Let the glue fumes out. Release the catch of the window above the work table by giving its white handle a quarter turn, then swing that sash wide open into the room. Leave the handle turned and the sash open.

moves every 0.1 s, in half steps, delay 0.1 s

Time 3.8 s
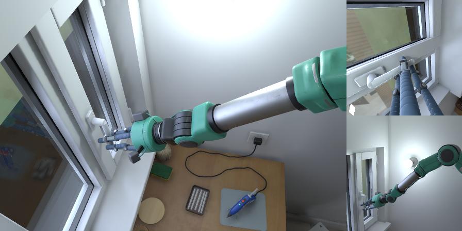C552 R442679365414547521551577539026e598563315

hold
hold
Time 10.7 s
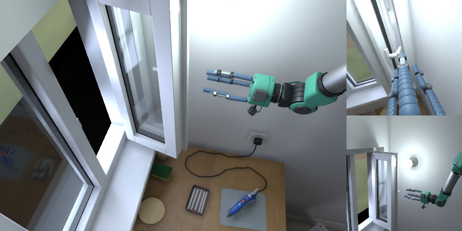C552 R529660407405499531527450582055e638550336

R560500458500500500540
R539500471500500503523
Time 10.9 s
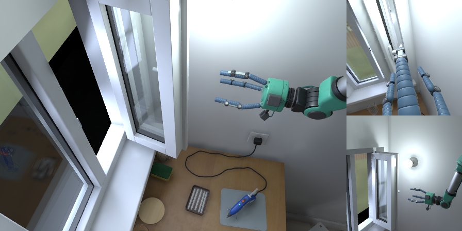C552 R537660402405500531527450582091e643548333

R518500487
R507500496500498500500
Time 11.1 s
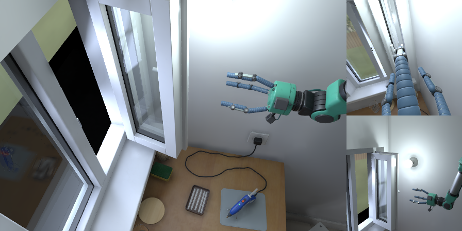C552 R540660399405499531528450582099e645546331

hold
R500498500500500500500
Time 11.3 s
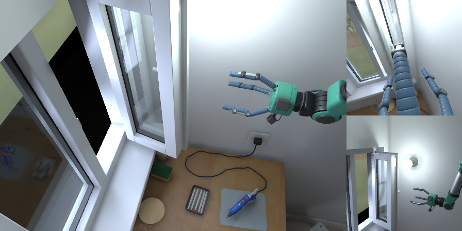C552 R541660399405499530527450582110e646546331

hold
hold
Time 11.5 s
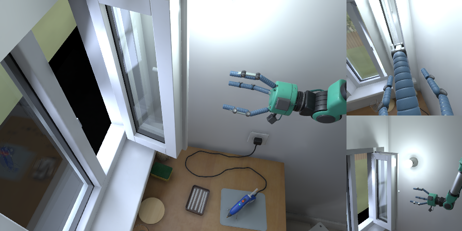C552 R541660399405499531527450582110e646546331

hold
hold
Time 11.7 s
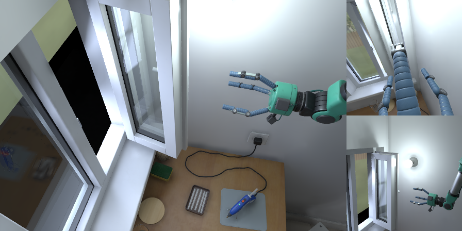C552 R541660399405499531527450582110e646546331

hold
hold
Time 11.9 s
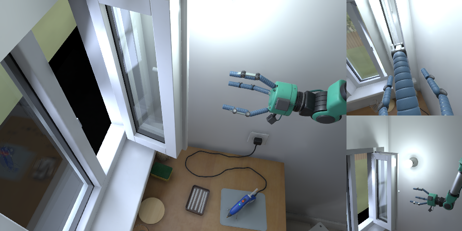C552 R541660399405499531527450582110e646546331

hold
hold
